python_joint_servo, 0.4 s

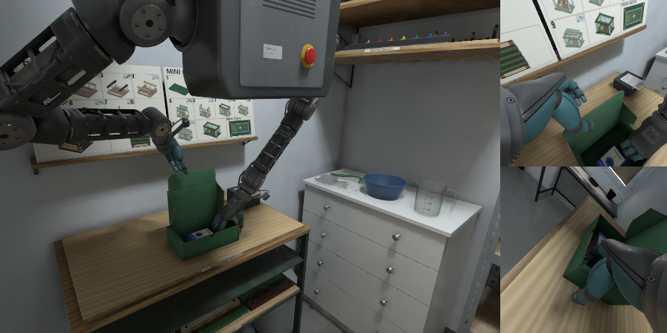R joints 46 39 -121 95 -1 -14 34, 242 -98 911, 10 -4 -99, 7 100 -4, 63, tips 15 8 124, 21 86 125, 4 86 125, -12 86 122. L joints 35 49 -78 127 18 -50 75, 355 21 1156, -14 -37 -92, -95 31 2, 43, tips 15 -17 124, 21 -76 125, 4 -75 125, -13 -76 122. Torso joints 696. Base. Camera -505 443 1446, 73 -62 -29, -64 -77 2
right.servo_j([0.800, 0.678, -2.108, 1.666, -0.015, -0.251, 0.595])
right.gripper.move(0.063)
right.move_thumb(0.015, 0.008, 0.124)
right.move_index(0.021, 0.086, 0.125)
right.move_middle(0.004, 0.086, 0.125)
right.move_ring(-0.012, 0.086, 0.122)
left.servo_j([0.608, 0.853, -1.369, 2.208, 0.318, -0.881, 1.317])
left.gripper.move(0.043)
left.move_thumb(0.015, -0.017, 0.124)
left.move_index(0.021, -0.076, 0.125)
left.move_middle(0.004, -0.075, 0.125)
left.move_ring(-0.013, -0.076, 0.122)
torso.move(0.696)
base.move(0.000, 0.000, 0.000)

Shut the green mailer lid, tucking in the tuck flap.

right.servo_j([0.794, 0.653, -2.116, 1.646, -0.007, -0.285, 0.595])
right.gripper.move(0.069)
right.move_thumb(0.015, 0.009, 0.124)
right.move_index(0.022, 0.098, 0.124)
right.move_ring(-0.012, 0.085, 0.122)
left.servo_j([0.679, 0.632, -1.409, 2.151, 0.213, -1.283, 1.282])
left.gripper.move(0.042)
left.move_index(0.020, -0.076, 0.125)
left.move_ring(-0.012, -0.076, 0.122)
